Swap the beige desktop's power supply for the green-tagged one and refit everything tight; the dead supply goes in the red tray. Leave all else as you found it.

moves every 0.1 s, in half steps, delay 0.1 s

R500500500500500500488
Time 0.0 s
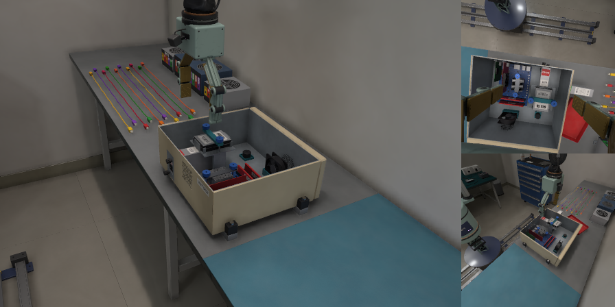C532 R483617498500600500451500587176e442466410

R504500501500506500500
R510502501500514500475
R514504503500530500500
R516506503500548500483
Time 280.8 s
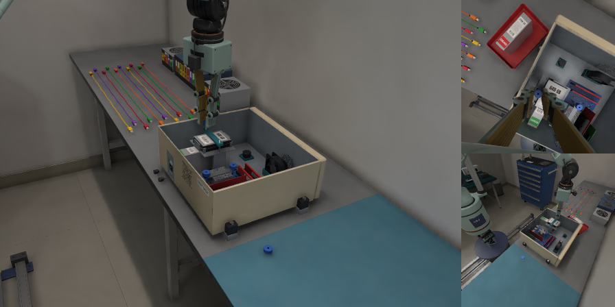C532 R487634521500600500575500434021e440475442

R501512498
R500514500
R500510500
R500506500
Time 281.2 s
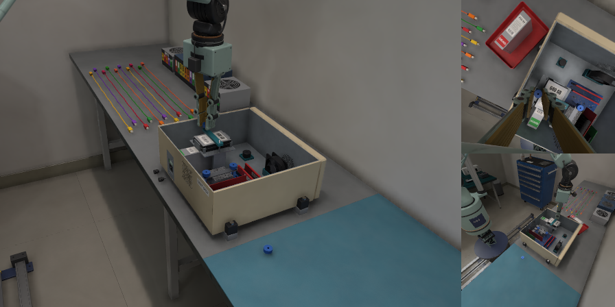C532 R487636521500600500575500434021e440476443

R500504500500506500500
R500504500500534500500
R500504500500564500500
R500504500500578500500
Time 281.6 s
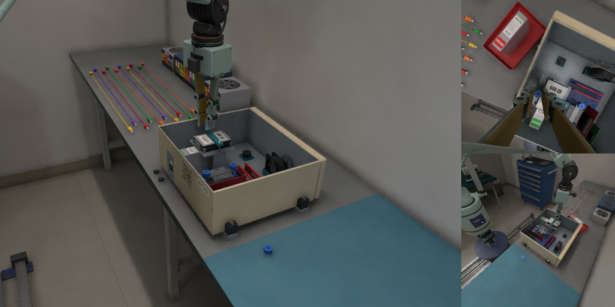C532 R487637521500600500568500427021e440476443

R500504500500580500500
R500504500500582500500
R500504500500582500500
R500504500500582500500
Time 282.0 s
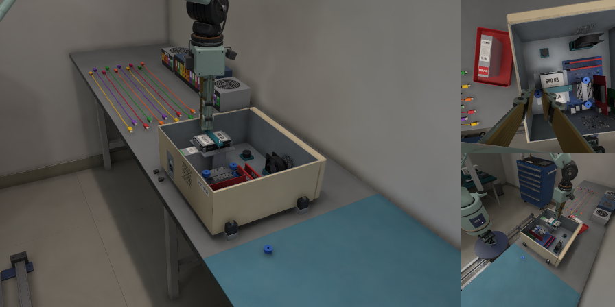C532 R487637521500600500515500401021e440476443

R501504498500582500500
R501504498500580500500
R501504498500580500500
R500504500500582500500
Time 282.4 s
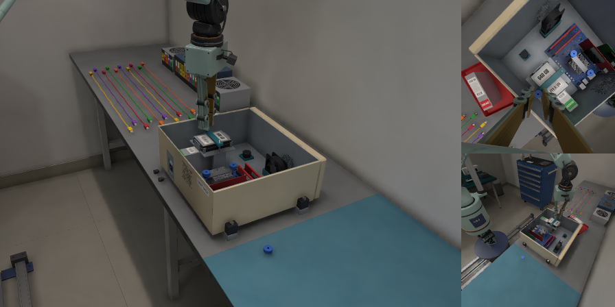C532 R487637521500600500457500410021e440476443

R501504498500582500500
R501504498500580500500
R501504498500582500500
R501504498500582500500
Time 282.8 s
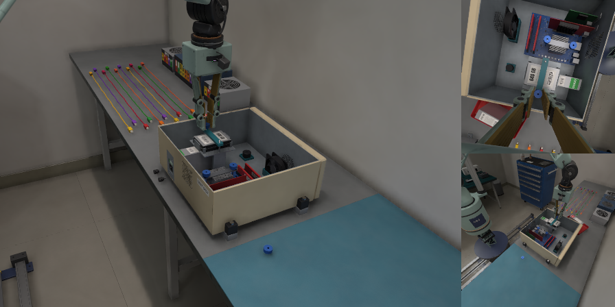C532 R487637521500600500413500450021e440476443

R501504498500580500500
R501504498500580500500
R501504498500582500500
R499504497500582500500
